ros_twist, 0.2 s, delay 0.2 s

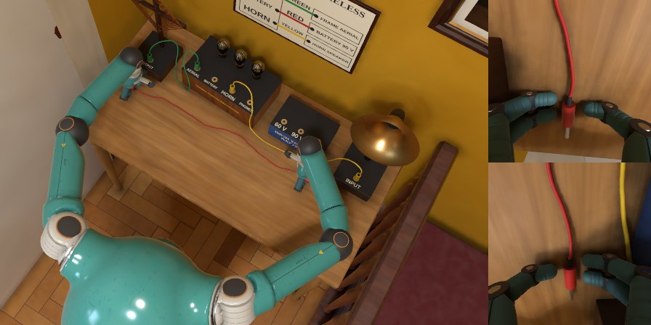R 574 -319 2, -4 -14 -99, 98 -20 -1, 30, tips 0 -24 130, 12 23 131, -12 23 130. L 673 352 1, 3 13 -99, -99 12 -1, 30, tips 0 24 130, 12 -23 130, -12 -23 131. Base. Camera -93 -236 1743, 35 7 -93, 34 -94 6

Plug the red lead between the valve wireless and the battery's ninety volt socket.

right_twist: {linear: {x: 0.000, y: 0.000, z: 0.000}, angular: {x: 0.00, y: 0.00, z: 0.00}}
right_gripper: {position: 0.018}
right_thumb: {thumb_x: 0.000, thumb_y: 0.000, thumb_z: 0.000}
right_index: {index_x: 0.000, index_y: -0.012, index_z: -0.001}
right_middle: {middle_x: 0.000, middle_y: -0.012, middle_z: 0.000}
left_twist: {linear: {x: 0.000, y: 0.000, z: 0.000}, angular: {x: 0.00, y: 0.00, z: 0.00}}
left_gripper: {position: 0.018}
left_thumb: {thumb_x: 0.000, thumb_y: -0.005, thumb_z: 0.001}
left_index: {index_x: 0.000, index_y: 0.016, index_z: 0.001}
left_middle: {middle_x: 0.000, middle_y: 0.020, middle_z: 0.000}
cmd_vel: {linear: {x: 0.000, y: 0.000}, angular: {z: 0.00}}
